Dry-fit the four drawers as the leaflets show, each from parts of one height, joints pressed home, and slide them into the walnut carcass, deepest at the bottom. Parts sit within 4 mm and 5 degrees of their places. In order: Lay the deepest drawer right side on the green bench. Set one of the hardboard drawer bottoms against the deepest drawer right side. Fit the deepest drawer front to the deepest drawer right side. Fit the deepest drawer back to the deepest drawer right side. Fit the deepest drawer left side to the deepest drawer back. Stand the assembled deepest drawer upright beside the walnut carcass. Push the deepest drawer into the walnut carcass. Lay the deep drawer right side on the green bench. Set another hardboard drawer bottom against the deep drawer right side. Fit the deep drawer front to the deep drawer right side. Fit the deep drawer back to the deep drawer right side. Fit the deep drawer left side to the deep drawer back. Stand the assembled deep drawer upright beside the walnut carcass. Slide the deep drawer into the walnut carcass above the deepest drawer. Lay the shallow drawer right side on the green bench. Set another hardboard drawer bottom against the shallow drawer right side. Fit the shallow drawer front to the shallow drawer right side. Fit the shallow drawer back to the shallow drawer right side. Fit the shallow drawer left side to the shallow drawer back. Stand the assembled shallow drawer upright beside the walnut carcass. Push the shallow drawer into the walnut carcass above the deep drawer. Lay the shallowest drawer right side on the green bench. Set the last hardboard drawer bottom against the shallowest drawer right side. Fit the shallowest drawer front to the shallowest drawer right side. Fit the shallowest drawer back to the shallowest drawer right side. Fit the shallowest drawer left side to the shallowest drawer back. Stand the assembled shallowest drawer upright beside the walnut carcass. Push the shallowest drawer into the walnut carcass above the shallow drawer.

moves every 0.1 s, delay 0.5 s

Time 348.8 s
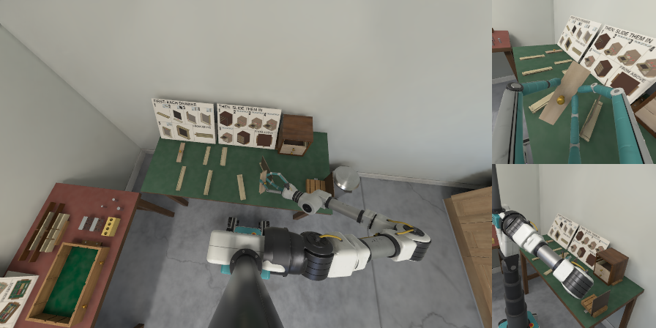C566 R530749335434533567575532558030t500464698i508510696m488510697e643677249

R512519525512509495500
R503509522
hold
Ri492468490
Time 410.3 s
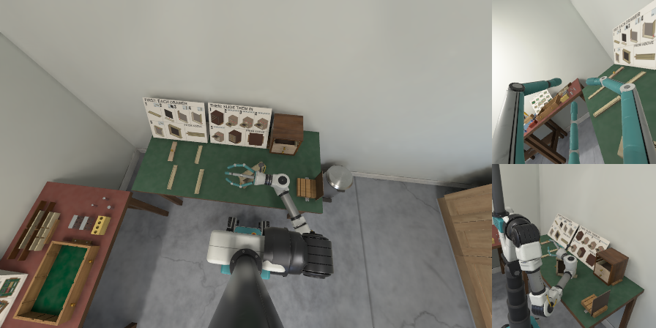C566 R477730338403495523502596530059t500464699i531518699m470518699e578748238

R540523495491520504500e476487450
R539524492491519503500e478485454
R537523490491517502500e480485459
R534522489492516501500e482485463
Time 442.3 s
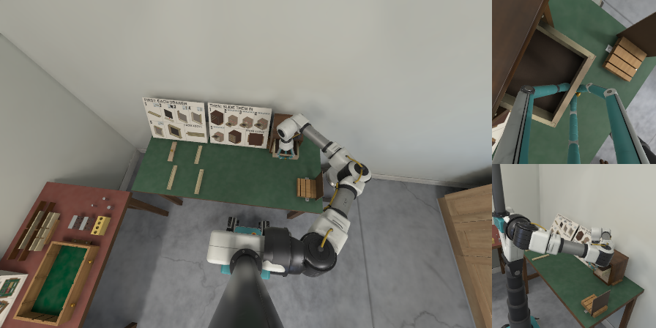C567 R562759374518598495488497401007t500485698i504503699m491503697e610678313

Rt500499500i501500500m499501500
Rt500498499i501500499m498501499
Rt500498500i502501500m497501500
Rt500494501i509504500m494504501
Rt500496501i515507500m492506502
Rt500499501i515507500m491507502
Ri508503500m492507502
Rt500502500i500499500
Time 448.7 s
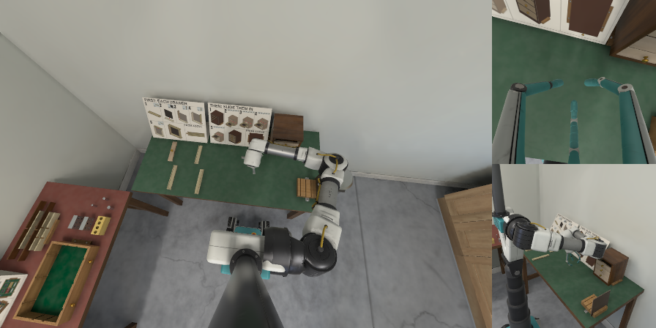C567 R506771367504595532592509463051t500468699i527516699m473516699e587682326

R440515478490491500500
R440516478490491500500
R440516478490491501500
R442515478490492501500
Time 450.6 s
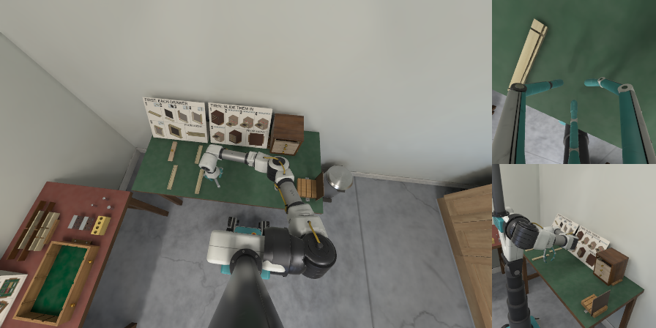C567 R451787345500600500599500490051t500468699i527516699m473516699e537696328

B500545500
B500554500
B500559500
R498500500 B500563500
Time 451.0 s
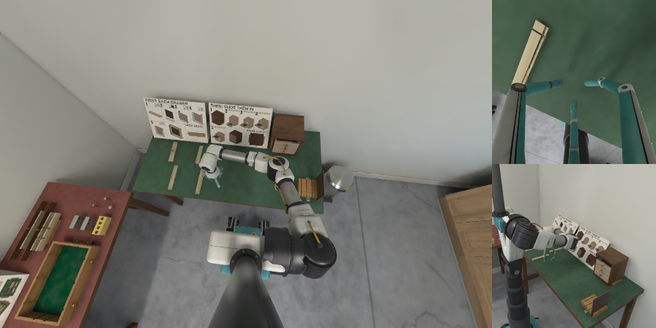C566 R449786345499600500599501490051t500468699i527516699m473516699e532696328

B500565500
B500565500
B500563501
B499559501
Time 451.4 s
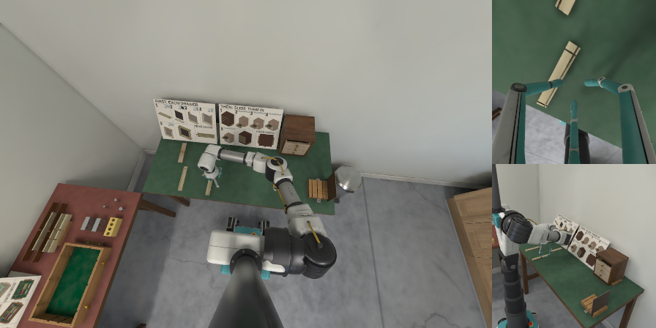C566 R448787345500600500599500490051t500468699i527516699m473516699e532696328

B499552500
B500544500
B500534500
B500523500
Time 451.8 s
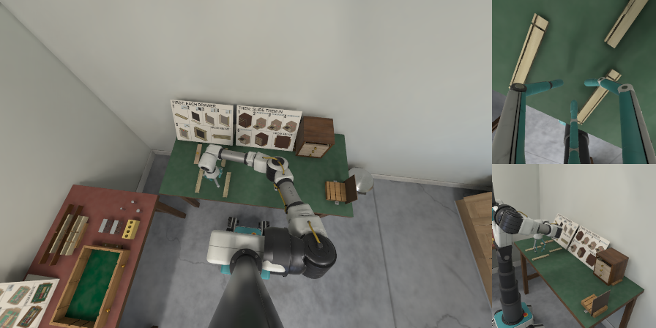C567 R451787345500600500599500490051t500468699i527516699m473516699e536696328

B500511500
hold
hold
hold
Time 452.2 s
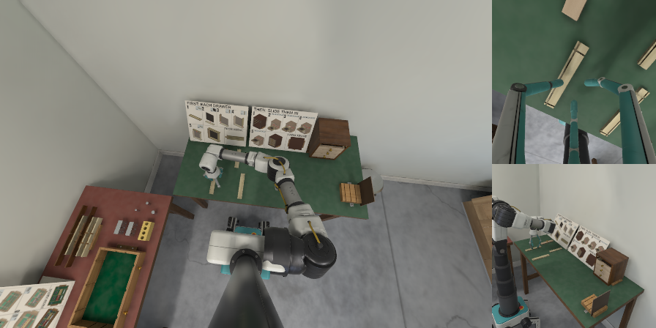C567 R453787344501600500599499490051t500468699i527516699m473516699e541696327

hold
hold
hold
hold
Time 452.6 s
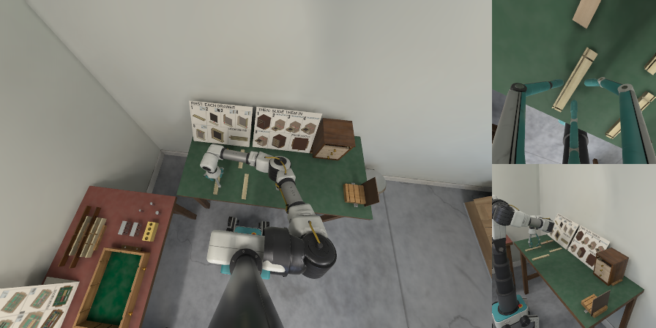C567 R454787344500600500599500490051t500468699i527516699m473516699e541696328

hold
hold
R500508500
R501516500
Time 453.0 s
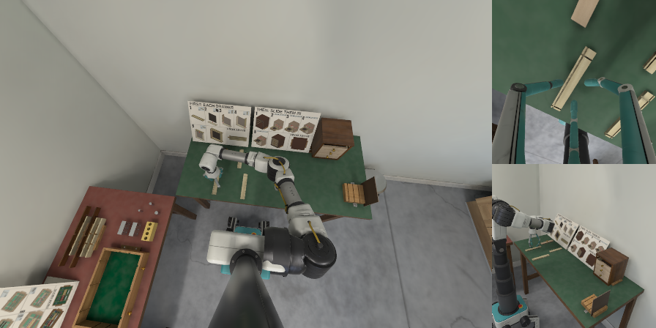C567 R451787345500600500599500490051t500468699i527516699m473516699e537696328

R501520500
R501518500
R500512500
hold
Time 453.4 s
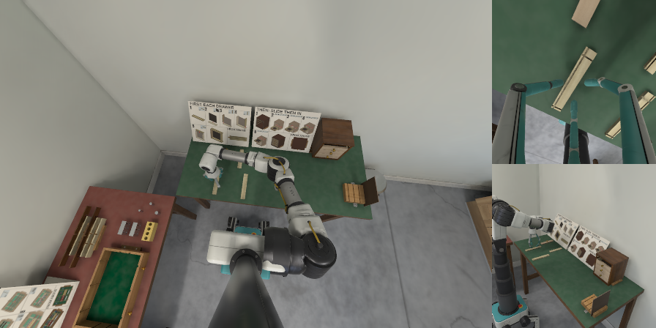C567 R451787345500600500599500490051t500468699i527516699m473516699e537696328

hold
hold
hold
R500499499
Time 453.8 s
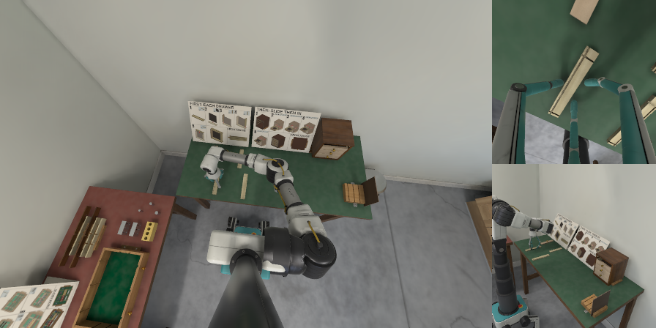C567 R452794345500600500599500490051t500468699i527516699m473516699e536699326

Rt500502500i498499500m502498500
Rt500504500i496498500m504497500
Rt500504500i496498500
Rt500504500i496498500m504498500
Rt500504500i496497500m504498500
Rt500504500i496497500m504498500
Rt500499500i496497500m504497500
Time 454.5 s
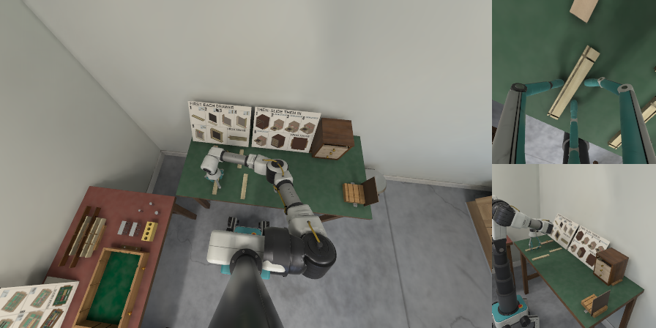C567 R452794345500600500599500490046t500470699i525515699m475514699e536699326

Ri496497500m499500500
Ri496497500
Ri496497500
Ri495497500
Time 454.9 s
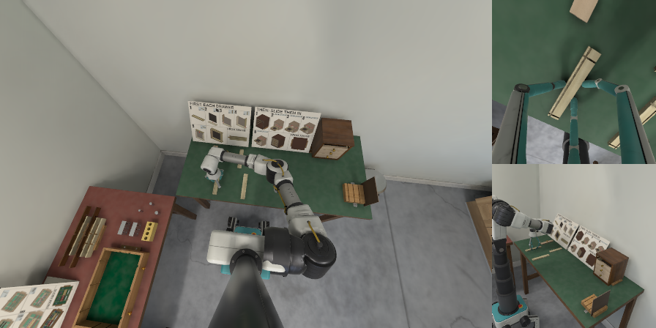C567 R452794345500600500599500490037t500474699i521513700m479512700e536699326

Ri495496500
Rt500507499i492494497m509495498
Rt500515496i484490493m518490494
R499498499t500521494i479486490m523486491
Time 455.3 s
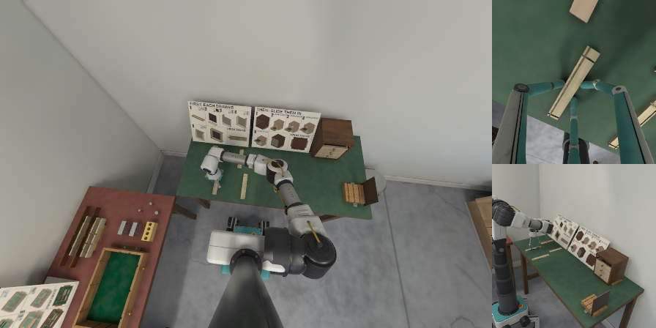C567 R452794345500600500599500490036t500472700i517511700m479512700e536699326

R499491499t500521493i484484491m513489494
R499481499t500524493i492482495m505488497
R500474500t500521494i495481495m504487497
R500471499i496480495m504486497
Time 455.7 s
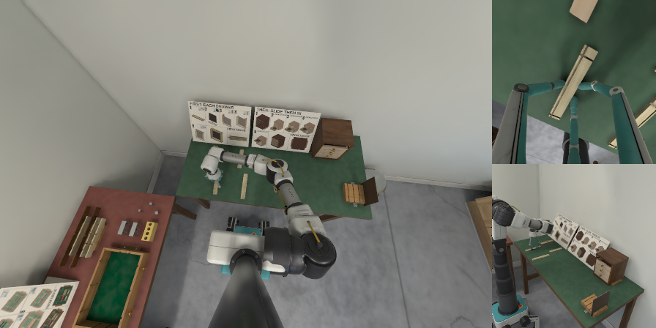C567 R452794345500600500599500490026t500473699i510510699m487510698e536699326

R500478499
Rt500522494i497479495m503486497
hold
Rt500523493i498479495m501487497
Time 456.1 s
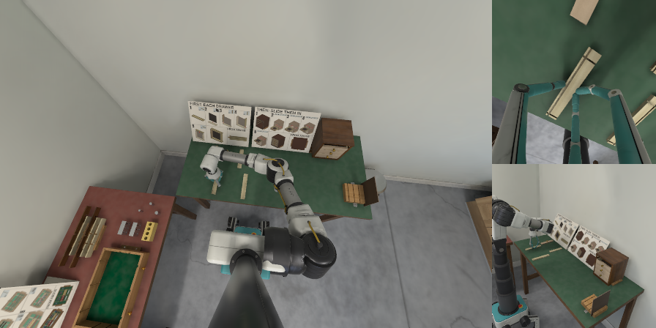C567 R452789345500600500599500490019t500474699i503509696m493508696e537697327

hold
Ri499479496m500487498
Ri499480496m499486498
hold
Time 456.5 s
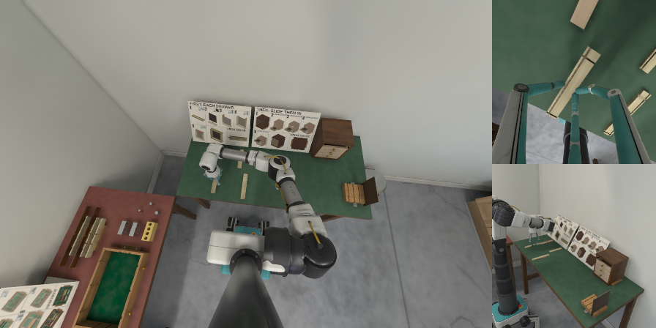C567 R452784345500600500599500490018t500472699i504507696m493507696e538695329

R498499499
hold
Rt500525493i500481496m499486498
hold
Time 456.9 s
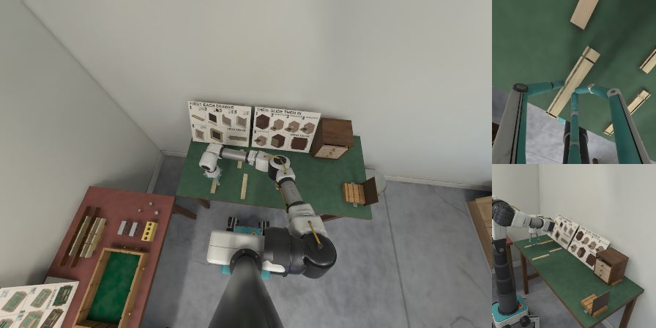C567 R452784345500600500599500490018t500471699i504506697m492506696e538695329

hold
B500497500
B500488500
B500475500
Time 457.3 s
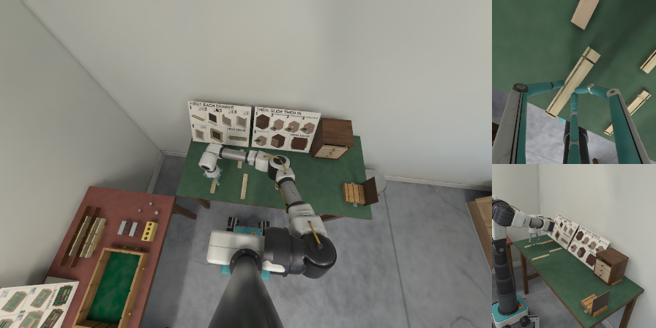C567 R451784345500600500599500490018t500471699i503506697m491506696e538695328

R504498499 B501462501
B501451501
B500442500
B500438500
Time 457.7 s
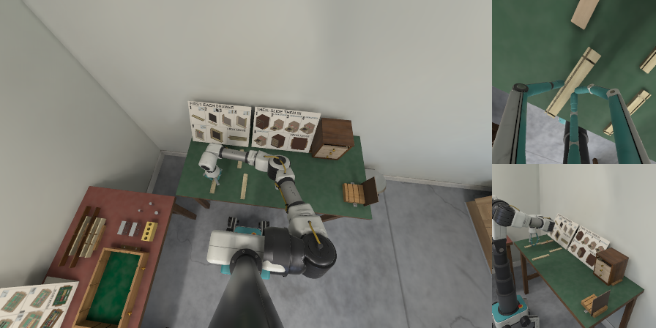C567 R453784345501600500599499490018t500471699i503506697m491506697e540695328

B501437501
Rt500526492i501482496m500486497 B501439501
B501443500
B501450500
